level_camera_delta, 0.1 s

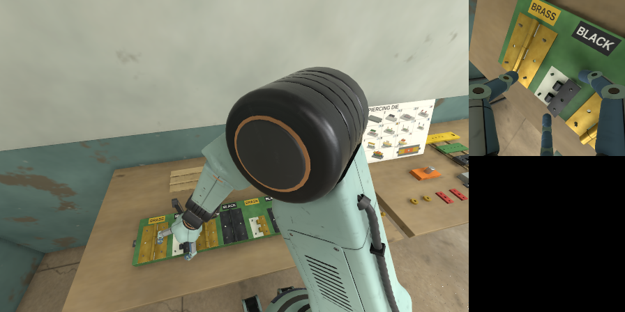R -196 628 198, -46 88 -9, 86 47 18, 105, tips 0 -59 146, 54 32 147, -52 30 147. Base. Head -12 46. Camera 1538, 0 72 70, 100 0 0

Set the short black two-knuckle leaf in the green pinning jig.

R502494497498500500506t500500500i504510499m500500499 B500500500 E500500
